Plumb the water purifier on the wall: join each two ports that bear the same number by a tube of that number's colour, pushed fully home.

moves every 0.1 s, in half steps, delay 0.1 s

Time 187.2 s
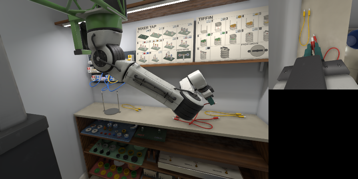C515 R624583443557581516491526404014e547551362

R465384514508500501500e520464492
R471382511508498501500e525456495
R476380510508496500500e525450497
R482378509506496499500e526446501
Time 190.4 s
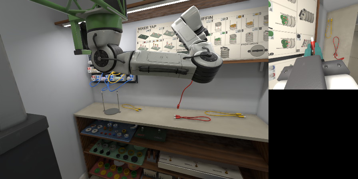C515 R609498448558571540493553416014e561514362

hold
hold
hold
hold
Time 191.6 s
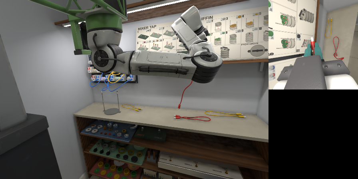C515 R609498448558571540493553416014e561514362

hold
hold
hold
hold
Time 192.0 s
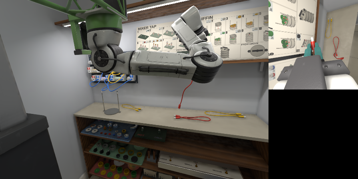C515 R609498448558571540493553416014e561514362

hold
B498504500
B495511500
B492519500
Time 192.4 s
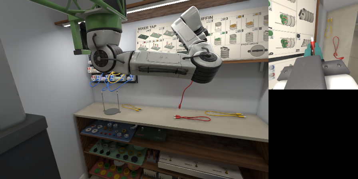C515 R607498448558571540493553416014e559514362

B489527501
B486534501
B483540500
B481544500
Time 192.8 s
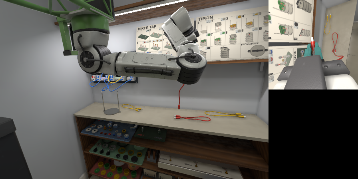C515 R593498447558571540494553416014e548514362

B480547501
B479548501
B479548501
B480546501
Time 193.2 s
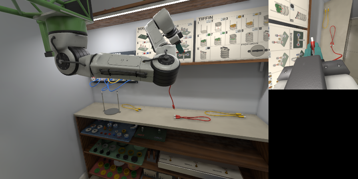C515 R570498446558571541494553416014e525514361

B482543500
B484539500
B486533501
B489526501
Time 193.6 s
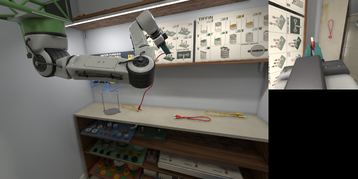C515 R550498446558571541494553416014e504515360

B492518500
B496510500
hold
hold
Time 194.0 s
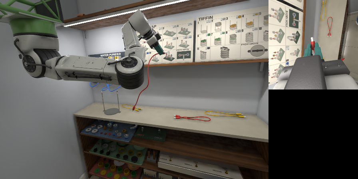C515 R542498445558571541494553416014e495515359

hold
hold
hold
hold
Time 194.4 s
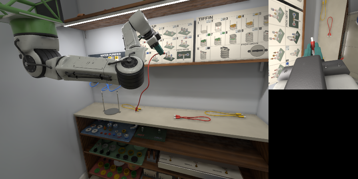C515 R542498446558571541494553416014e495514360

hold
hold
hold
hold
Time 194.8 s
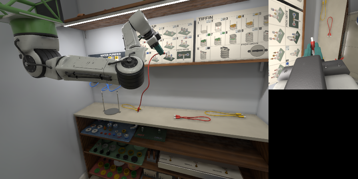C515 R542498446558571541494553416014e495514360

hold
hold
hold
hold
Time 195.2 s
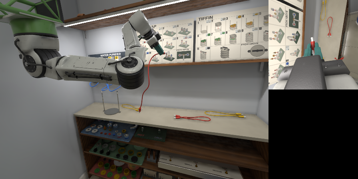C515 R542498445558571541494553416014e495514360

hold
hold
hold
hold
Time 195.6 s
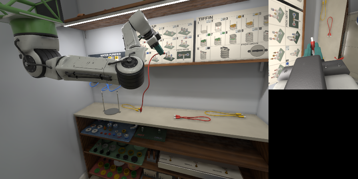C515 R542498445558571541494553416014e495514360

hold
hold
hold
hold
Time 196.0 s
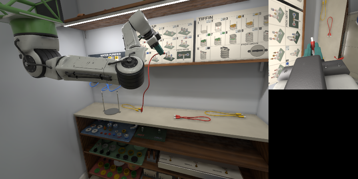C515 R542498446558571541494553416014e495514360

hold
hold
hold
hold
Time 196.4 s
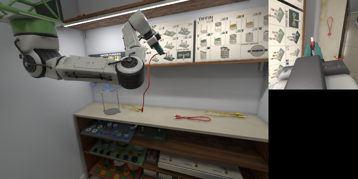C515 R542498445558571541494553416014e495514360

hold
hold
hold
hold
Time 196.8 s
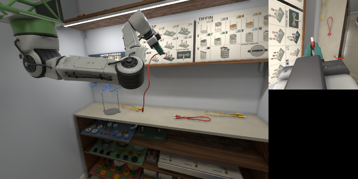C515 R542498445558571541494553416014e495514360

hold
hold
hold
hold
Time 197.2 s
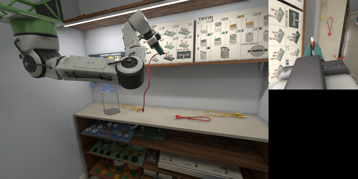C515 R542498446558571541494553416014e495514360

hold
hold
hold
hold
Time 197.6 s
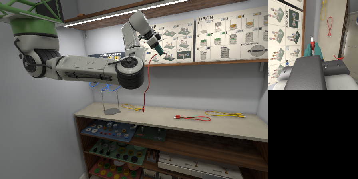C515 R542498445558571541494553416014e495514360

hold
hold
hold
hold
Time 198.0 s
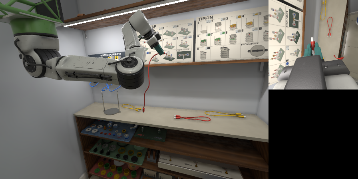C515 R542498445558571541494553416014e495514360

hold
R469502512496492497500
R438506527493484497500e500498498
R407510539491476494500e500474488
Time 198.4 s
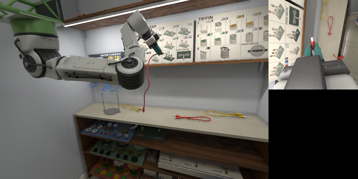C515 R536499448557571542500551414013e495515360

R392512545487470493500e502472490
R382512551487466493500e505470507
R380514555487466493500e506454509
R380516555487468493500e509456526
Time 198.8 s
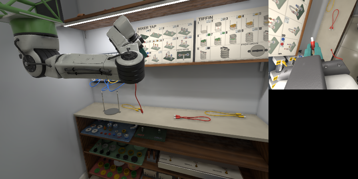C515 R515501457551571547520544412014e495510359

R382516555487468493500e511468547
R383518557487468493500e512478557
R384518555487468492500e512472567
R385522558487468492500e508472579
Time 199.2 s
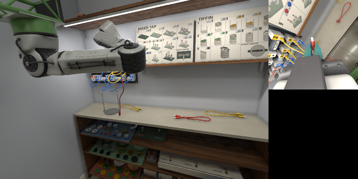C515 R489505468544573552542534416014e497502367

R387522562485466491500e505472591
R388522564485466493500e500472600
R390522565485466493500e492476606
R390520565487466492500e486476607
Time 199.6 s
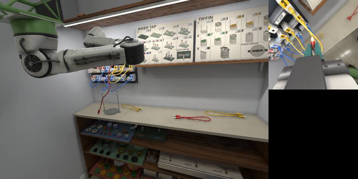C515 R462511483535577554566520428014e497494392

R390518565487466492500e477474610
R388514564489470494500e466472614
R388512564489472494500e458474614
R388506562489472494500e451472609
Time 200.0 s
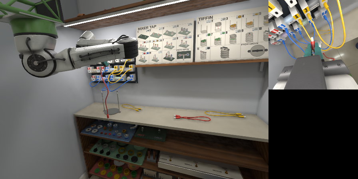C515 R438514496528580554582510443014e490488417

R388498562489472494500e442468605
R387494560491476494500e432470603
R387490560493480495500e424474600
R393486559494486497500e422476589
